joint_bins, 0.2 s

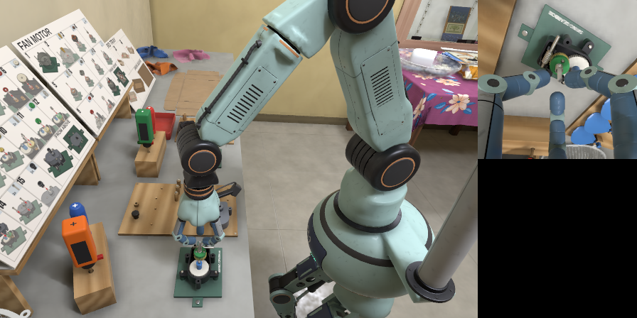R joints -12 17 121 -3 35 -75, 384 86 106, 0 0 -100, 2 100 0, 19, tips 0 -18 143, 15 9 140, -15 9 140. Torso joints 276. Base. Camera 357 527 671, -9 -80 -60, -100 5 8

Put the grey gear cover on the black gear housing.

137 114 130 131 139 133 49 128 127 125 128 128 128 128 128 128 128 128 128 128
